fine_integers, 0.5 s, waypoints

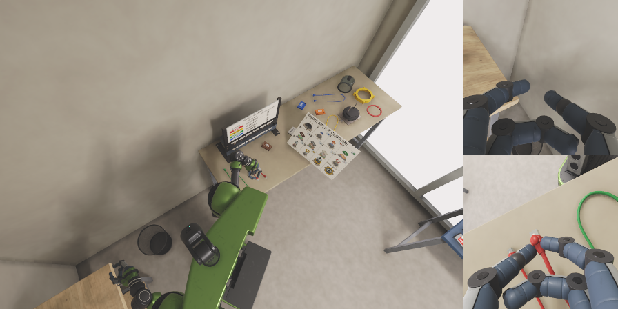R 69 -598 940, -38 22 -90, 77 61 -18, 0, tips 0 -14 147, 12 8 143, -12 -22 97. L 509 240 1205, 92 10 -39, 22 -94 27, 0, tips 0 13 145, 12 -21 147, -12 21 97. Base. Camera -102 15 2552, 22 -39 -89, -91 -40 -5
6873,-59809,93998,-12238,-23993,-300,0,0,-1365,14697,1152,847,14300,-1152,-2184,9749,50854,23993,120532,24798,5160,16710,0,0,1287,14535,1152,-2120,14661,-1151,2148,9720,0,0,0

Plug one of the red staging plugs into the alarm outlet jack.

10719,-57484,96255,-16028,-28149,-3877,50,0,35,14172,1152,-1381,12968,-1152,-2201,9676,50864,23993,120524,24794,5161,16703,0,0,1263,14526,1152,-2159,14732,-1152,2156,9696,5,4,0
